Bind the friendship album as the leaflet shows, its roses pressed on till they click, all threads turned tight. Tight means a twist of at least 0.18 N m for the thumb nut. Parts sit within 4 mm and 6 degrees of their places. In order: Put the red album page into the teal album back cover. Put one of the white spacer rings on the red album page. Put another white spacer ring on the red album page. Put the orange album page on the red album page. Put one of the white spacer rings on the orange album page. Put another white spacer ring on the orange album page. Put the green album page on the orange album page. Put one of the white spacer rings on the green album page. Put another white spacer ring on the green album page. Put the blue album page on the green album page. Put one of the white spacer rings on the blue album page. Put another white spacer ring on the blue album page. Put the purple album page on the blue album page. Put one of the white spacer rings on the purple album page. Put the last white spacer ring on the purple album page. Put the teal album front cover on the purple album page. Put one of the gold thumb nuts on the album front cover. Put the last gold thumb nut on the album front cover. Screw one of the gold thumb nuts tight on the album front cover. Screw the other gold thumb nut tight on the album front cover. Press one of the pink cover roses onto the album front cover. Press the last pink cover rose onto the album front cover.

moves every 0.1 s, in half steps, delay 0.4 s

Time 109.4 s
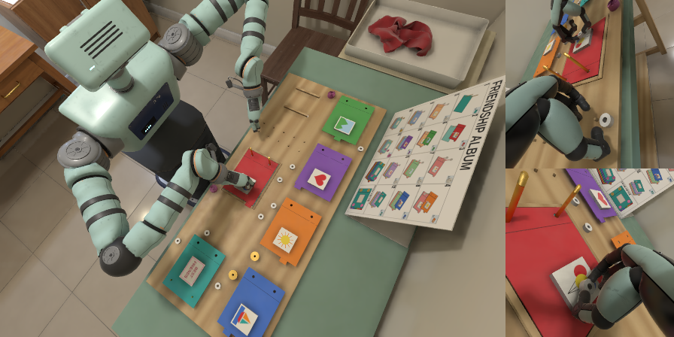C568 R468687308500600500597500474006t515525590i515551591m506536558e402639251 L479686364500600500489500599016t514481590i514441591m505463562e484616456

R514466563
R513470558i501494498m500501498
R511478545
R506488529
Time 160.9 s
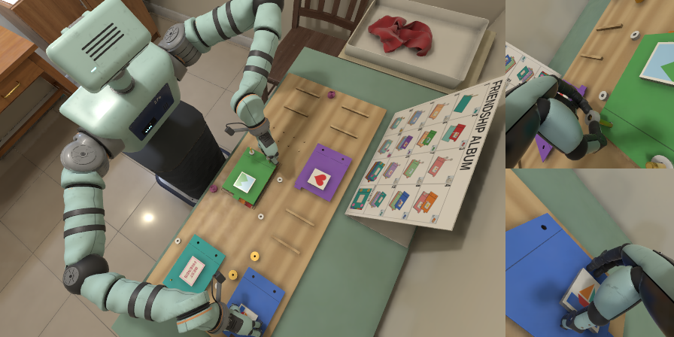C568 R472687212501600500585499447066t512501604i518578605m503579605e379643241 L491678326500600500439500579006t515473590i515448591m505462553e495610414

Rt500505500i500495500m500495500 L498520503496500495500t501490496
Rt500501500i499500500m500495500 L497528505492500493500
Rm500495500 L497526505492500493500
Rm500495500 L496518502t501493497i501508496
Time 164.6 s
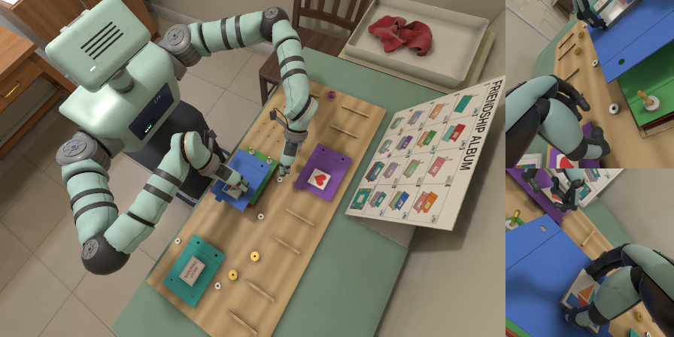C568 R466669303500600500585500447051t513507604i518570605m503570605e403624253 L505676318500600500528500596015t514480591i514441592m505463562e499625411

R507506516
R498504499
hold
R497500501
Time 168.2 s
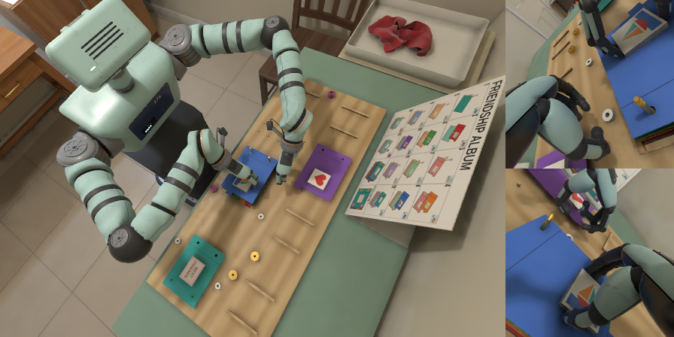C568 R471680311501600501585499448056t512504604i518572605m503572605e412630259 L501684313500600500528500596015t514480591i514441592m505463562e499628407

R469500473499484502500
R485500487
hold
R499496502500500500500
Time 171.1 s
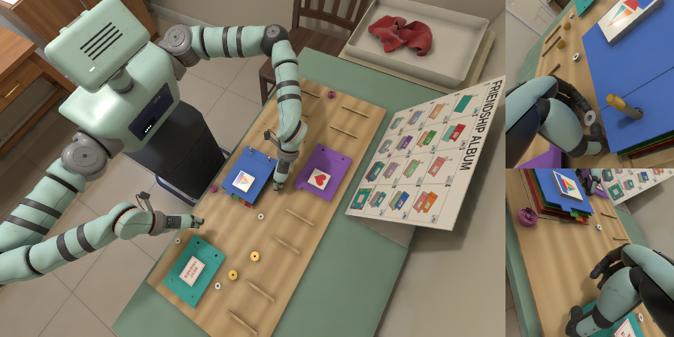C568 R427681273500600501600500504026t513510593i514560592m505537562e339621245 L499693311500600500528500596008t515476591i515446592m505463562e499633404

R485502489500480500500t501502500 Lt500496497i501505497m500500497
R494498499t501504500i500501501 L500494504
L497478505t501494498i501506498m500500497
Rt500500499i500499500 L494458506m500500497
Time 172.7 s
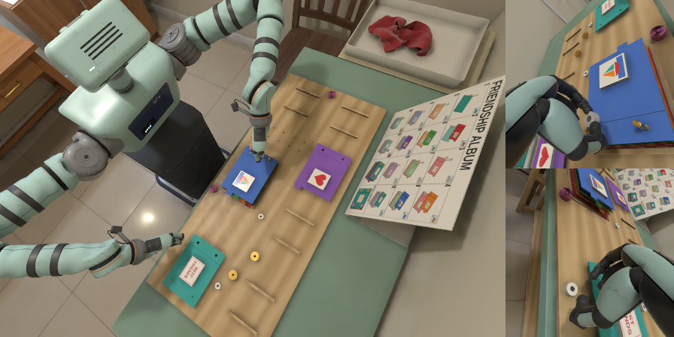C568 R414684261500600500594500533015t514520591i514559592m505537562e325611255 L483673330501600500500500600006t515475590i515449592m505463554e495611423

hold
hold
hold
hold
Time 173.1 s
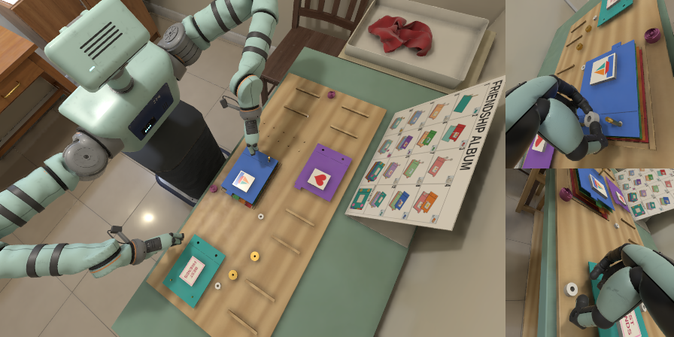C568 R414684261500600500594500533015t514520591i514559592m505537562e325611255 L478673335500600499489501599007t515475590i515449592m505462553e494609428

hold
R501498503
hold
R499496502
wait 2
R499512506 L489504503
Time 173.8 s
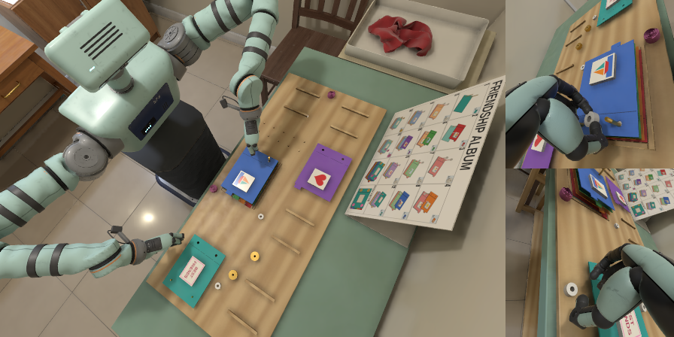C568 R414684261500600500594500533015t514520591i514559592m505537562e326611254 L478674335500600500489500599007t515475590i515449592m505462553e494609427

R501528510 L481510505
R501530507 L486510504
R500528504 L495508501
R499520502 L497508501
R499510502 L499508502
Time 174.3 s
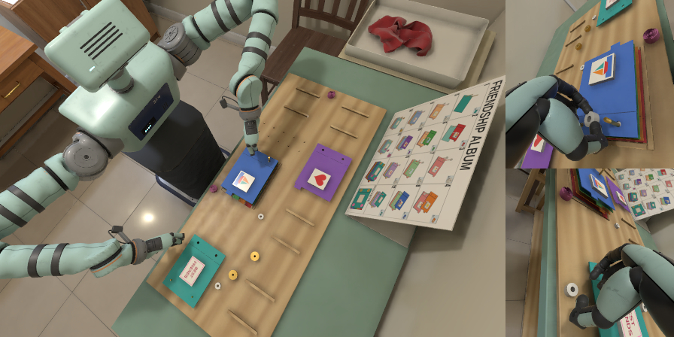C568 R414685262500600500594500533015t514520591i514559592m505537562e326612254 L477674335500600500489500599007t515475590i515449592m505462553e494610427

L499504502
hold
hold
R499498502t500502499i500497500 L500502500507500499500
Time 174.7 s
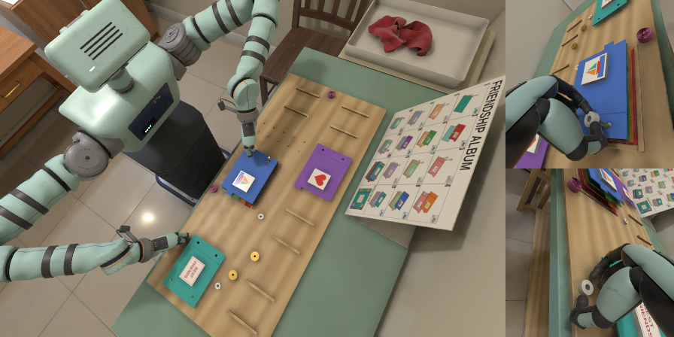C568 R414692262500600500594500533015t514520591i514559592m505537562e328614252 L476677335500600500489500599007t515475590i515449592m505462553e494611426

Rt501505499i501495500 L499504497513500501500e499484469
Rt501504500 L498506499511500501500
R497498501t500503500i500495500 L499510502503500499500
Rt500502500i500495500 L500520504494500499500
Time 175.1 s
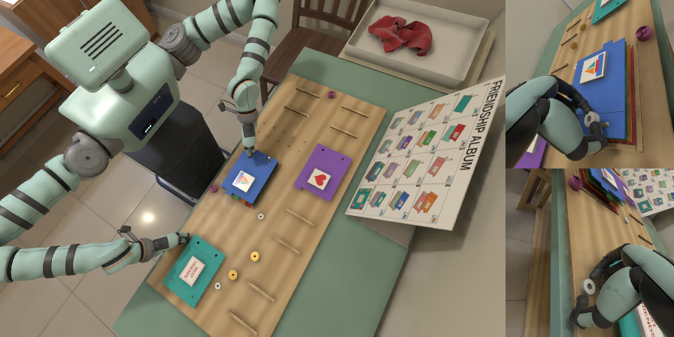C568 R414693262500600500594500533015t514520591i514559591m505537562e328614251 L476678335500600500489500599007t515475590i515449592m505462553e495611426

L499526506487500499500t500496499i501505497
Rt500502500i500495500 L497516505489500499500t500499500i500502499
Rt500499499i500499499 L498504503t500501500i500499500
Rt500502498i500497498m500500498 Lt500502500i500499500
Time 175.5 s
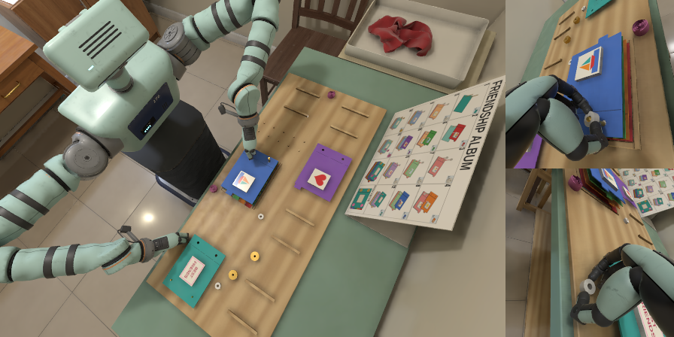C568 R414693262500600500594500533009t515524590i515554591m505537562e329614251 L476680335499600506489493599007t515475590i515449591m505462553e495610422

R499496502t501505497i501495497m500500497 L499494502t500502500i500498500
R507478508i501496498 L499478502t500503500i500497500
R521462519t501505499i501495498m500500497 L504458500500498500500t499504500i499496500
R544464539t500505499i501494498 L526450494500486500500t499502500i499496500m500501502
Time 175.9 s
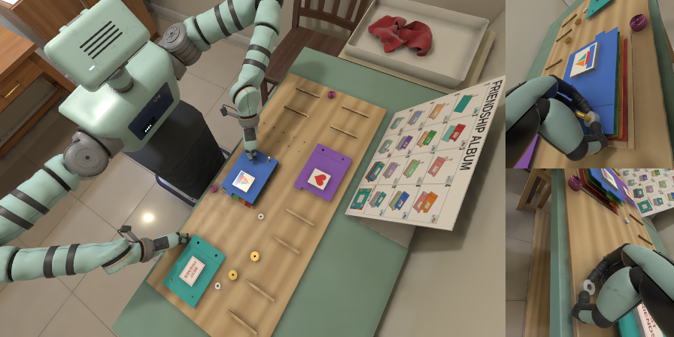C568 R415693262500600500594500533007t514525591i515552592m505537562e328614251 L476684335500600500489500599007t515475590i515448591m505462553e496614424

R567474556m500500497 L551452488500474500500i499497500m500500505
R579480563 L573472482500468500500m500500505
R581480567 L585492480500466500500m500500505
R583478568t500506498m500500498e609550470 L590500480498466499500m500500504
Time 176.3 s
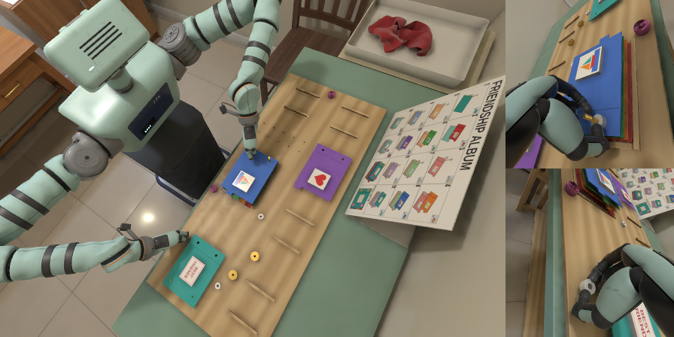C568 R417689264500600500594500533006t515526589i515551591m505537559e329614251 L476679335500600500488500599012t515478590i515445591m505462553e495611425

R580478569 L590500480499466497500m500501504e504502468
R579480568 L588502479499468497500
R579480568i501494497m500501498 L589500477499468497500
R579480568 L589502477499466497500
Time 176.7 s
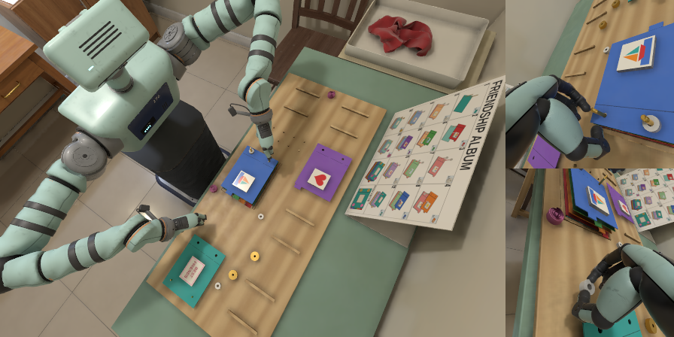C568 R433684277499600500594501533006t515526590i515551591m505537556e345626242 L492674331499600501466499594014t514479590i514442592m505463558e494609424

R580480569 L588504479499466497500
R580482569 L583504480499466497500
R579482568 L573504482499466497500
R578482565 L555502488499466497500
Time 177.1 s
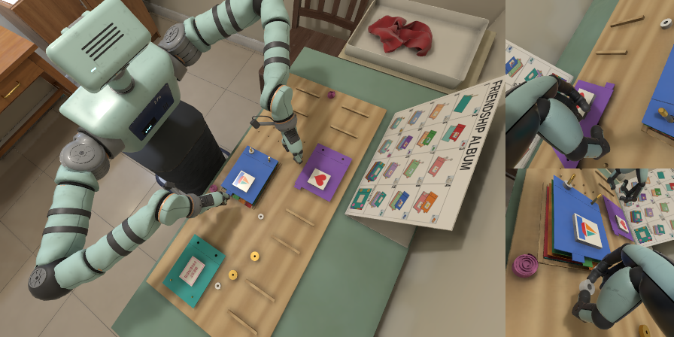C568 R452680292499600500594501533006t515526590i515551591m505537554e371634240 L512674325499600500444499583014t514479590i514442592m505464562e495610417

R578482565 L536498493499470497500
R573482562 L516496496499482497500e496500470
R563486554
R548492541
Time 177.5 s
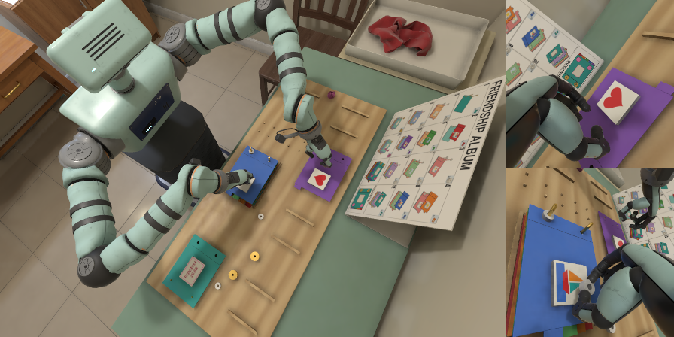C568 R471677307499600500594501533006t515526590i515551591m505538553e396635247 L530676320499600500424499565014t514479590i514442592m505464562e496613407

R534498526
R516500512
hold
hold
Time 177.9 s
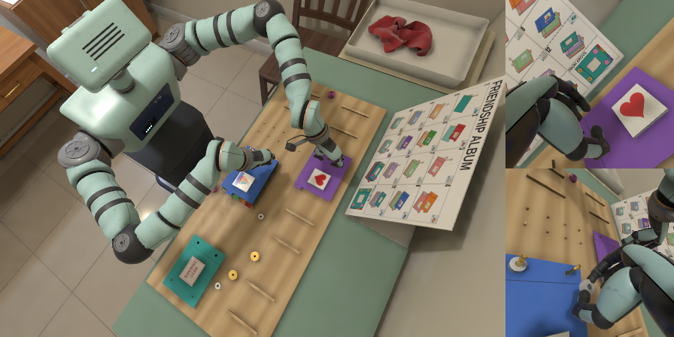C568 R487673320499600500594501533006t515526590i515551591m505538553e414634260 L536676319500600500416500554014t514479590i514442592m505464562e495612402

hold
hold
hold
hold
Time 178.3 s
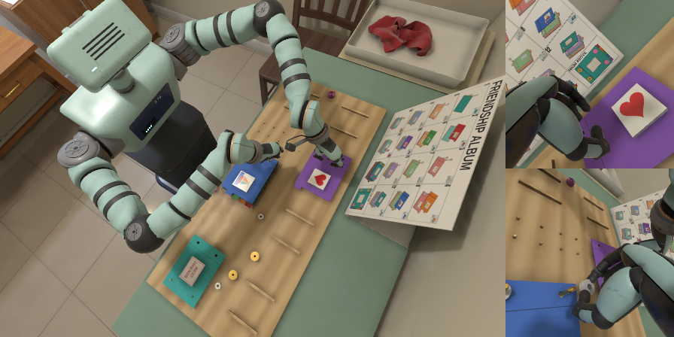C568 R492674324499600500594500533006t515526590i515551591m505538553e418635264 L536676319500600500416500554014t514479590i514442592m505464562e495612402

R497496498
hold
R498498499
hold
hold
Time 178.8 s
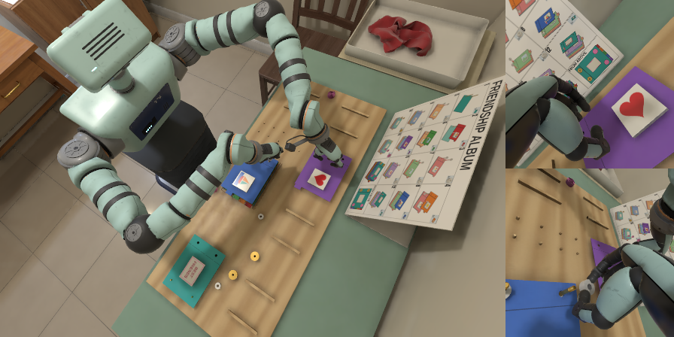C568 R492674324500600500594500533006t515526590i515551591m505538553e418635264 L536676319500600500416500554014t514479590i514442592m505464562e495613402

R493502508 L507498516500498500500
R490508513 L515498529
R494508510 L515496529
R497508505 L511496525
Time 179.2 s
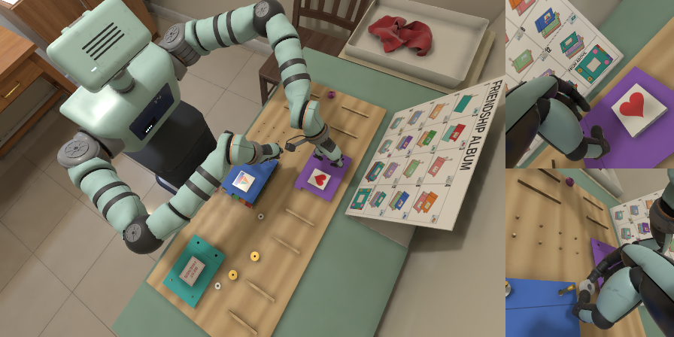C568 R492674323500600500594500533006t515526590i515551591m505538553e417635264 L536676319500600500416500554014t514479590i514442592m505464562e495613402

R497510501 L505496515
R497508501
R497504501
hold
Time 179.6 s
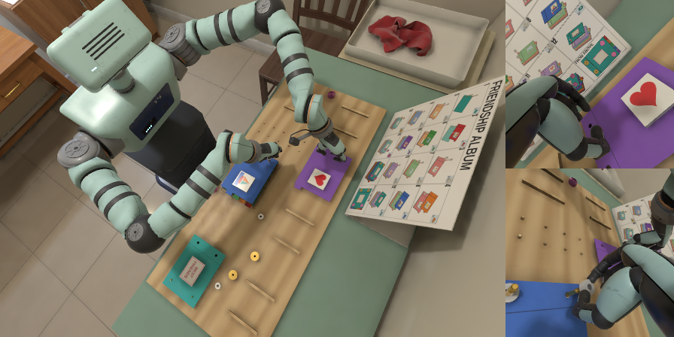C568 R492676325500600500594500533006t515526590i515551591m505538553e418636264 L539676324500600500415500553014t514479590i514442592m505464562e496613406

L497496501
hold
hold
hold
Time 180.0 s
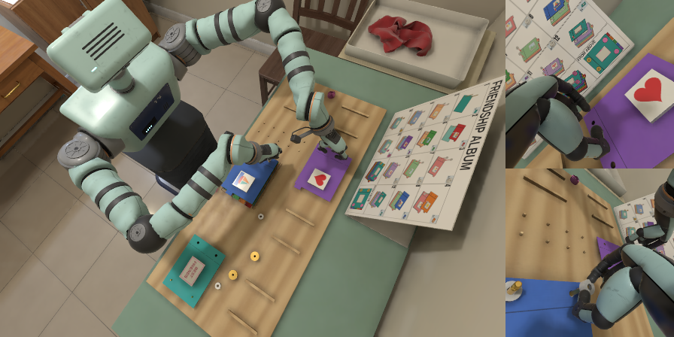C568 R492678325500600500594500533006t515526590i515551591m505538553e418637264 L540676325500600500415500553014t514479590i514442592m505464562e496613407

hold
L497496498
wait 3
R500500500496500507500
R502504501495500513500
R501506503
R497510501 L496498500
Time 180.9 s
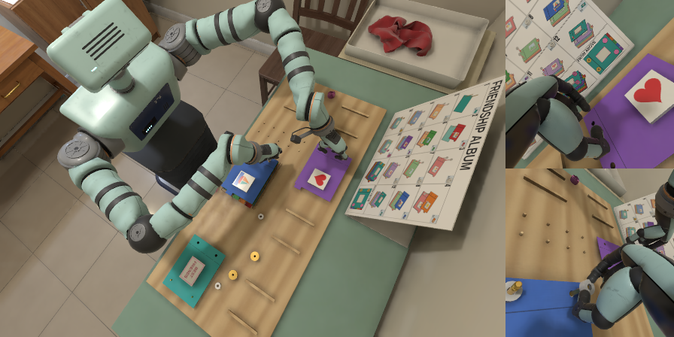C568 R492678325500600500594500533006t515526590i515551591m505538553e418637264 L540676325500600500415500553014t514479590i514442592m505464562e496613407

R496518500501500494500 L487502486
R494524499504500489500t501504499i501495498 L478504469
R494516499503500490500t500501499i500498499 L471508458
R497504498t500499500i500501500 L466510451
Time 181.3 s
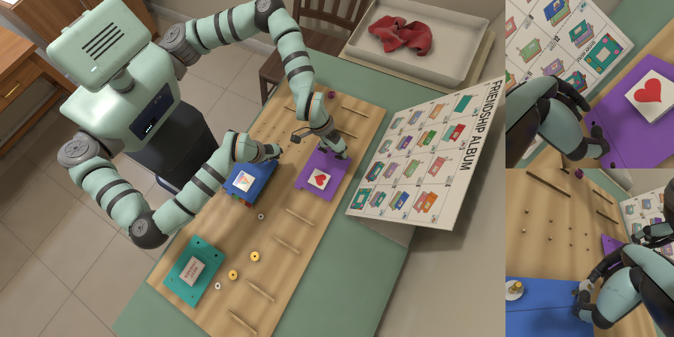C568 R492679325494600498594506533006t515526590i515551591m505538553e420636266 L540676325500600500415500553014t514479590i514442592m505464562e496613407

Rt500498500 L470508460
R497494501t500498500i500502500 L479504472
R497474501t500497500i500502499 L489500487
R494454494t499498500i499502500
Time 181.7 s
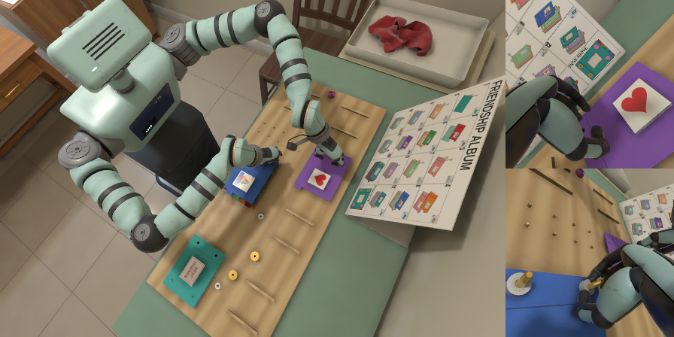C568 R491684325500600500594500533006t515525590i515551592m505538553e418641264 L535678318500600500415500553014t514479590i514442592m505464562e495614399

R484450472501496498500t499496500i499506500m500499503
R473460446500492500500t499498500m500500505
R465482420500490500500m500500505
R459502406500488500500m500500505
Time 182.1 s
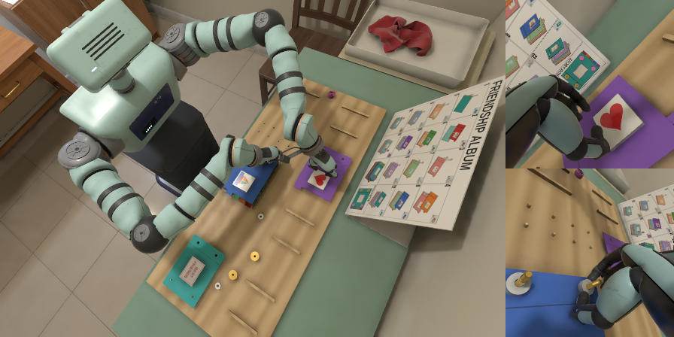C568 R491682325500600500594500533010t515523590i515553592m505538553e418639264 L532680312500600500415500553014t514479590i514442592m505464562e495615396

R457510402502490501500m500499504
R457512402499490502500m500499504
R456510404499490502500
R458510405499490502500
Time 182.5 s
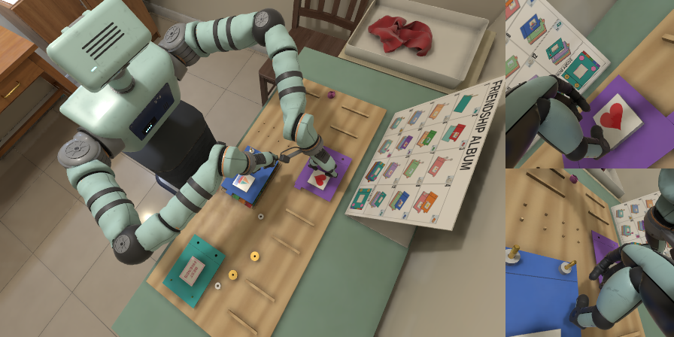C568 R486674314501600500593500538015t514520590i514559592m505537557e409636256 L531680313500600500415500553014t514479590i514442592m505464562e495615396

R459512403499490502500
R459512403500490500500
R458510405500490500500
R458510405499490502500
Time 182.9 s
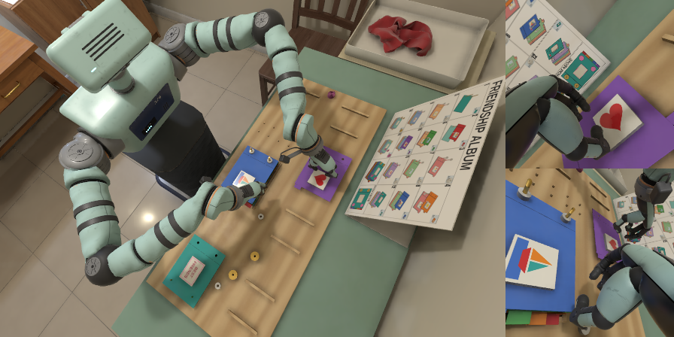C568 R477677292500600500589500545015t514520590i514559592m505536562e392639246 L531680312500600500415500553014t514479590i514442592m505464562e495615396

R458510405499490502500
R458510405499490502500
R458510405499490502500
R458510407500488500500
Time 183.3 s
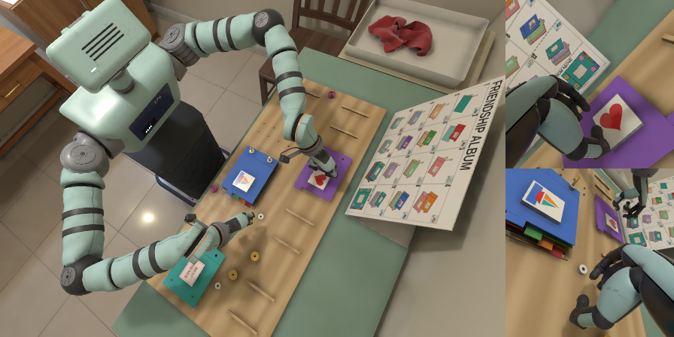C568 R468680270501600500585499552015t514520590i514559592m505536562e377641241 L531680312500600500415500553014t514479590i514442592m505464562e495615396

R462508414498488499500e494502499
R466508423497490501500 Le498500492
R474504441499492502500
R481502461499492502500
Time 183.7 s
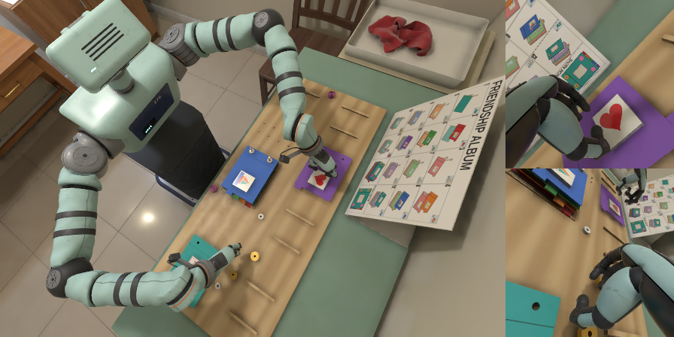C568 R458683248500600500581500559015t514520590i514559592m505536562e368642240 L531680312500600500415500553014t514479590i514442592m505464562e495615396

R489500482497494501500
hold
hold
hold
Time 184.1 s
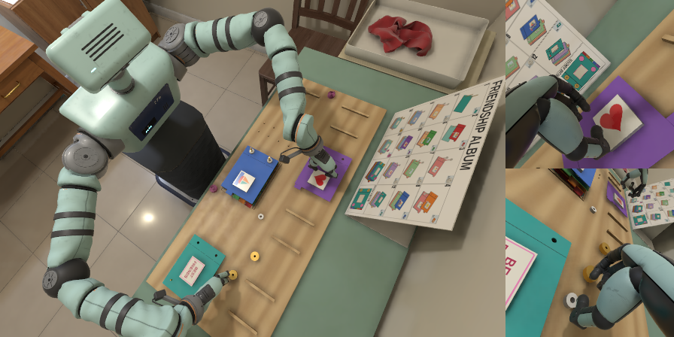C568 R451685231500600501576499565015t514520590i514559592m505536562e366642240 L531679312500600500415500553014t514479590i514442592m505464562e494614396

hold
hold
R500496504
R501496505 L500498504
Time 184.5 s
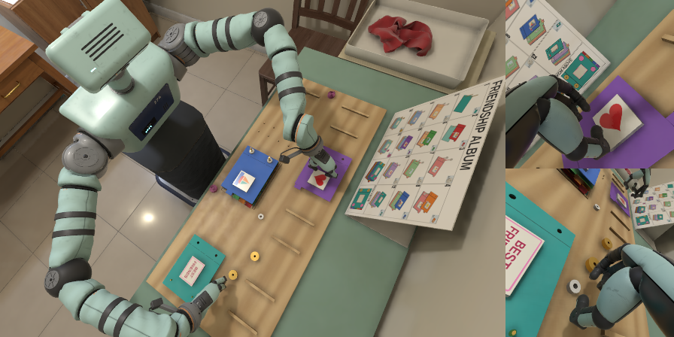C568 R449686228500600500574500567015t514520590i514559592m505536562e367643240 L531680312500600500415500553014t514479590i514442592m505464562e494614395

hold
L500496504
hold
hold
Lt500501501i500499502m500500501
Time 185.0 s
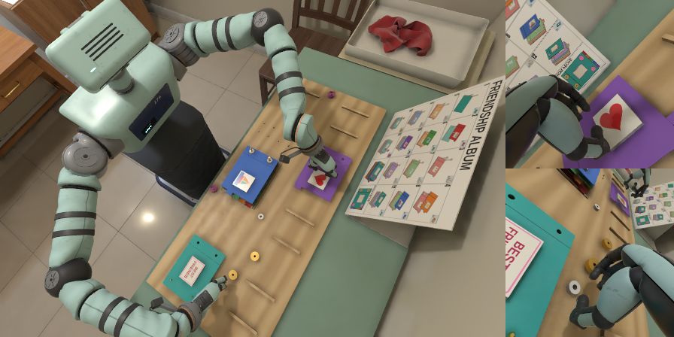C568 R450686228500600500574500567015t514520590i514559592m505536562e367643240 L531680312500600500415500553014t514479590i514442592m505464562e494614396

Lt500505507i499492508m500499510
Lt500516513i501481513m499492527
Lt501525513i502475511m498468540
Lt501526507i503479505m499449533
Lt498517500i504489500m500461517
Lt498508498i503495499m500475502
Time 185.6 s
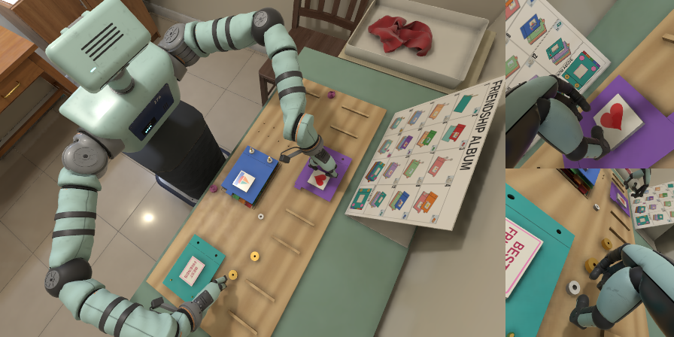C568 R450686228500600500574500567015t514520590i514559592m505536562e367643240 L532680313500600500415500553016t514480592i514440594m505464564e494614396

Lm500489499
hold
Lm500496500
hold
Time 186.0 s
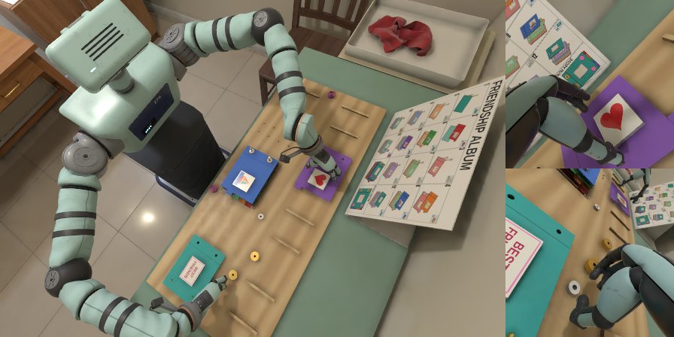C568 R450686228500600500574500567015t514520590i514559592m505536562e367643240 L532680313500600500415500553077t515507604i516413605m504422606e494614396

hold
hold
hold
hold
hold
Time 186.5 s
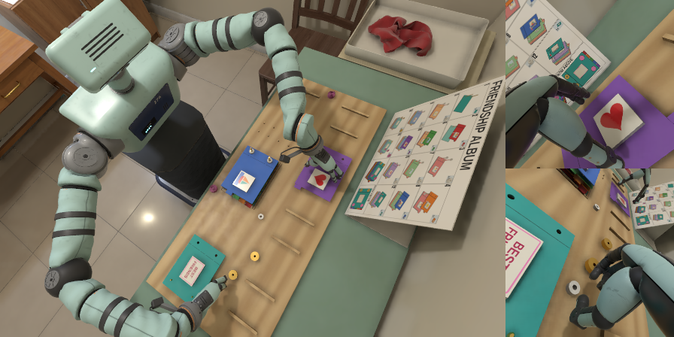C568 R450686228500600500574500567015t514520590i514559592m505536562e367643240 L532680313500600500415500553081t513510603i518411604m504411605e494614396

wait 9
L501510503t500490501i500505501m500505500
L503524502i500511501m500511500
L502526501i500506501
L499524502t500496500i500504500m500505500
L499516502t500496501m499500500
L498508503t500499500i500503500m500501500
L500502504
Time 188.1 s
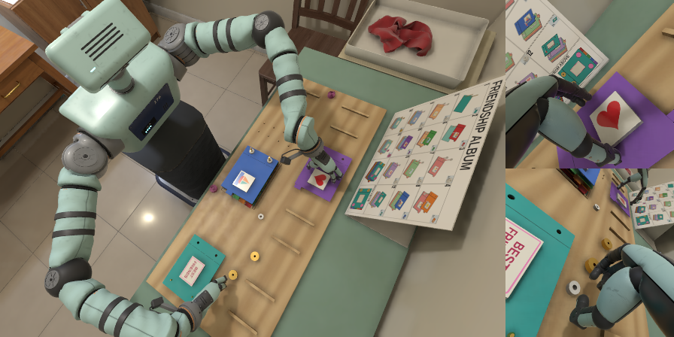C568 R450686228500600500574500567015t514520590i514559592m505536562e367643240 L532683312500600500415500553071t513502604i518419606m504418605e495616395

L500500504
Lm500502500
Lt500496500i500501500m500503500
Lt500494500i500504500m500505500
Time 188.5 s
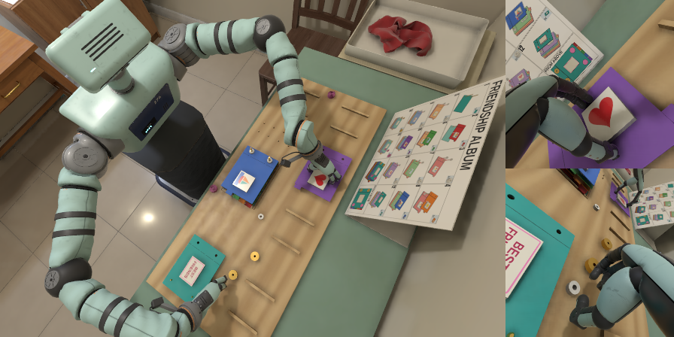C568 R450686228500600500574500567015t514520590i514559592m505536562e367643240 L532687312500600500415500553065t513499605i518421606m503420605e495618394

L498500503t500494500m500505500
Lt500494500m500505500
Lt500494500i500504499m500505500
Lm500505500
Lt500499500i500505500m500505500
Li500500501m500505500
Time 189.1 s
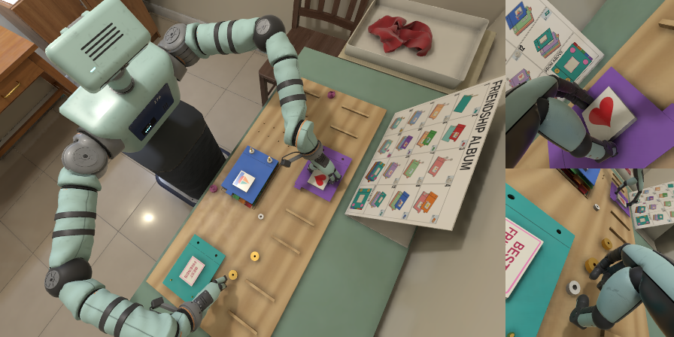C568 R450686228500600500574500567015t514520590i514559592m505536562e367643240 L532687312501600500415501553059t513495604i518425606m504423605e495618394

Lt500498500i500502500m500500501
Lt500491500i500506500m500501500
Lt500484499i499511499m500504500
Lt501480498i499513499m500505500
L498498503m500506500
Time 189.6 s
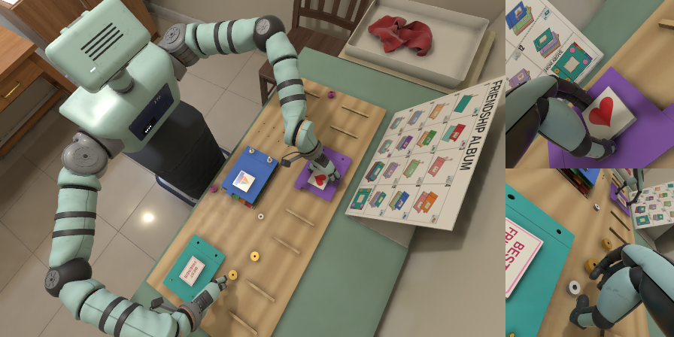C568 R450686228500600500574500567015t514520590i514559592m505536562e367643240 L532687312500600500415500553054t513494604i518427605m504427605e495618394

L491482511i500513499m500507499
L481464521i500514499
L463452537
L447448553
Re509502500 L440448560e491452557
L437452563
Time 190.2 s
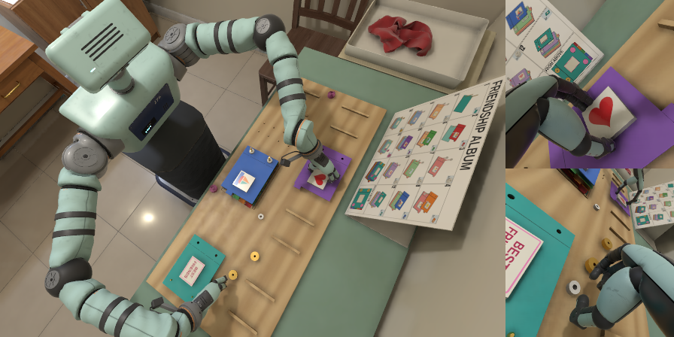C568 R450686228500600500574500567015t514520590i514559592m505536562e367643240 L532686313500600500415500553051t513492604i518428605m504428605e495617396

L436462565
L434470568
L431482569
L431492569
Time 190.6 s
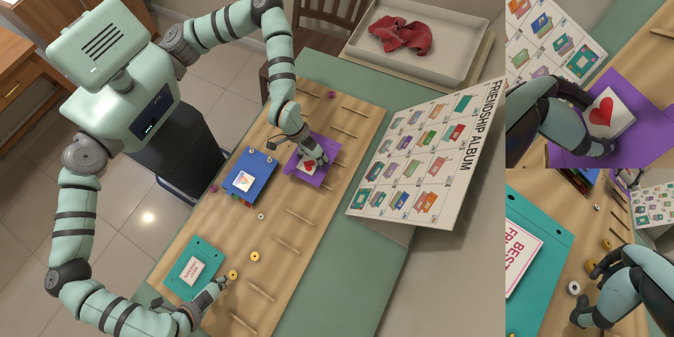C568 R450686229500600500574500567015t514520590i514559592m505536562e367643240 L522675323501600499415501553051t513492604i518429605m504428605e494607407

L435496566
L441498559e485490538
L454498545
L469498531
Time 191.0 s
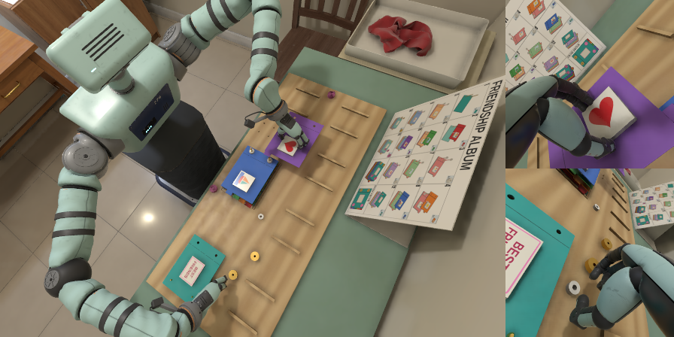C568 R450686228500600500574500567015t514520590i514559592m505536562e367643240 L507669338501600499415501553051t513492604i518429605m504428605e491601422

L484500516
hold
L499498502502498501500
hold
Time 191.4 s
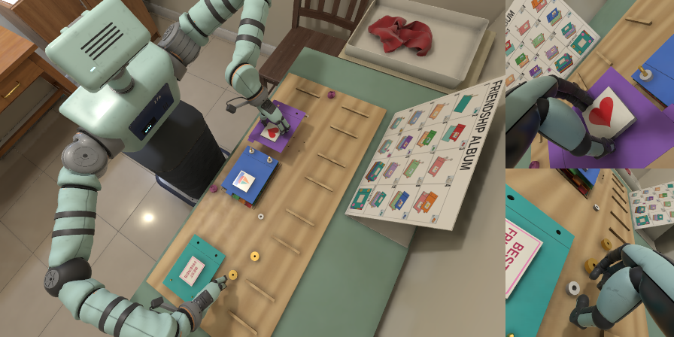C568 R450686229500600500574500567015t514520590i514559592m505536562e367642240 L495669350501600499415501553051t513492604i518429605m504428605e488599432

hold
R498508508 L488496481
R499520511 L475496458
R499524506 L467496440
